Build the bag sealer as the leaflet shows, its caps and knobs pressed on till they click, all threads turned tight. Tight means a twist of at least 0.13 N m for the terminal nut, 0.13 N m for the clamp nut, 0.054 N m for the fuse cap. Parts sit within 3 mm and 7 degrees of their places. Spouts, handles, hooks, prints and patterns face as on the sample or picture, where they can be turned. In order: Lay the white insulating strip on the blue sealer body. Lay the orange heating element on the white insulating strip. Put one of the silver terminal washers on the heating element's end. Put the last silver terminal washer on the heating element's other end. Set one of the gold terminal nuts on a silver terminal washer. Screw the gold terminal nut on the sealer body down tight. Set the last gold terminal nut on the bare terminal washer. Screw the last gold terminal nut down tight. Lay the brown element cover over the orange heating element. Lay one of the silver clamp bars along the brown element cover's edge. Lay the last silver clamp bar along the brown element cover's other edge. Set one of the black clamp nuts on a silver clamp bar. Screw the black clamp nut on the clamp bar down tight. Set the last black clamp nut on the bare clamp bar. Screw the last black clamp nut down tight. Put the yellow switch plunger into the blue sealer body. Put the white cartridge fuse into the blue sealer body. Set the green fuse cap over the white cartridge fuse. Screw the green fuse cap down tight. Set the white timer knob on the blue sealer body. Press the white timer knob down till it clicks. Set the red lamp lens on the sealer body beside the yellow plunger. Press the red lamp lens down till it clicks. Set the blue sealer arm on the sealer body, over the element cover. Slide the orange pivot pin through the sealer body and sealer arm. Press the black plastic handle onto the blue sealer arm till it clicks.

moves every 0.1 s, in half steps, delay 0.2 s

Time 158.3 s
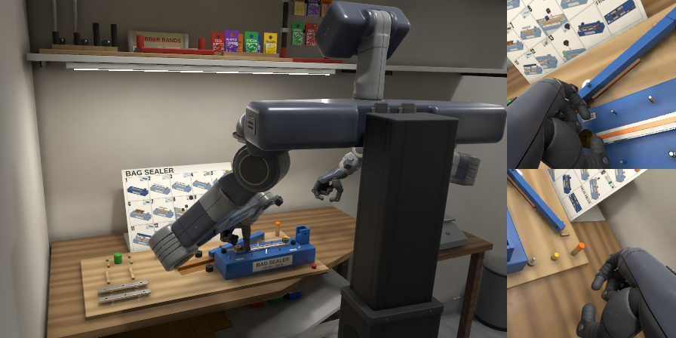C515 R570619605500600500412500547010t517530607i518565608m507544574r490540566l478539560e656572547 L491644553500600500564500423015t520475607i517433607m506456574r490459566l479461560e455606476

L519500463
L535500483
L530498511t501500500
L538498513
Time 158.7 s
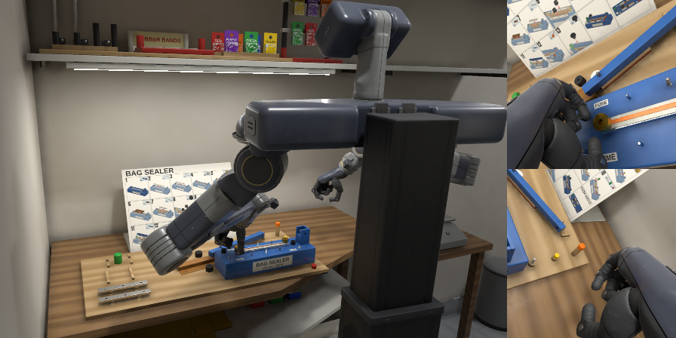C515 R569619604500600500412500547010t517530607i518565608m507544574r490540566l478539560e656572547 L489644547500600500564500423014t516473606i517433607m506456574r490459566l479461560e453606470

L544500508i500502500
L511500522e505498528
L471498537i501505499
L461498515
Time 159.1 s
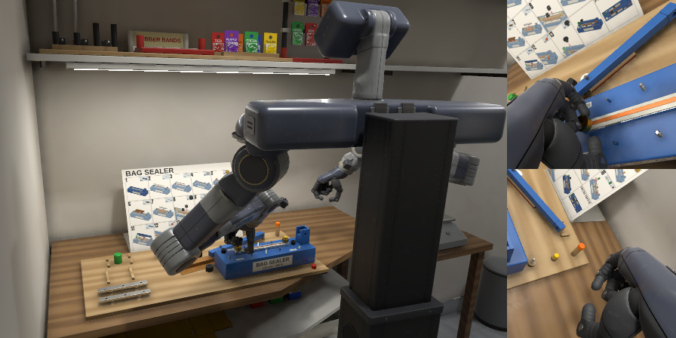C515 R569619605500600500412500547010t517530607i518565608m507544574r490540566l478539560e656572547 L496644550500600500565500424015t517473606i517429608m506456574r490459566l479461560e458609476

L475500483i500501500
L487500479i500499500
Lt496498500i500499500
L494500496
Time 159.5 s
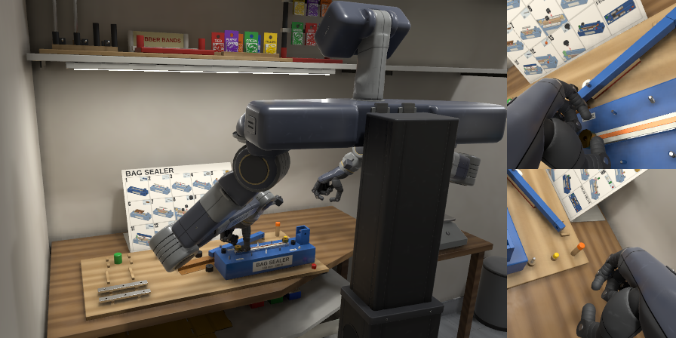C515 R570619605500600500412500547010t517530607i518565608m507544574r490540566l478539560e656571547 L492644553500600500564500423015t520475607i518434608m506456574r490459566l479461560e456607476

Lt497498499
Lt497498499
L478498499
L456498498t497497499
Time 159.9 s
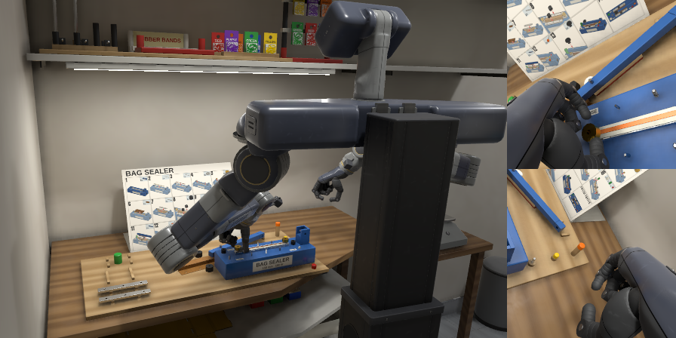C515 R570619604500600500412500547010t517530607i518565608m507544574r490540566l478539560e656572547 L491644552500600500564500423015t518474607i518433608m506456574r490459566l479461560e455607474

L473498481t497496498
L515500461t499495497e499502482
L537500471t501499499
L530498505t502501500
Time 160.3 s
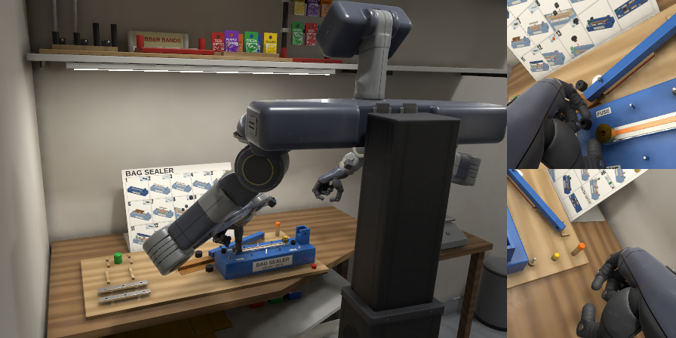C515 R570619604500600500412500547010t517530607i518565608m507544574r490540566l478539560e656572547 L487644550500600500564500423014t515473607i518433608m506456574r490459566l479461560e454606470

L533500517
L546500510
L521500517i500504499
L481500535i500506499
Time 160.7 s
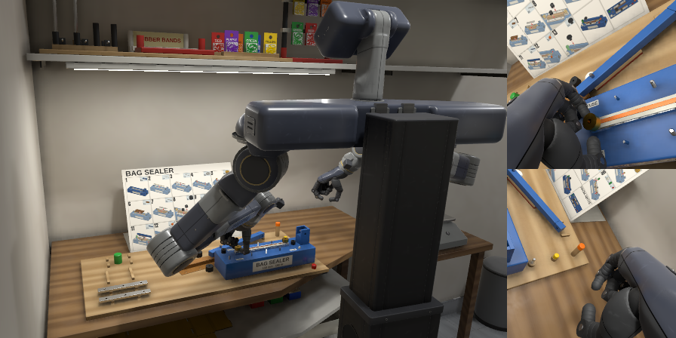C515 R569619604500600500412500547010t517530607i518565608m507544574r490540566l478539560e656572547 L493644549500600500565500424015t516473606i517430609m506456574r490459566l479461560e456608474

L463498525i500502500
L470498491
L467498477e479488465
L451500484t497499500
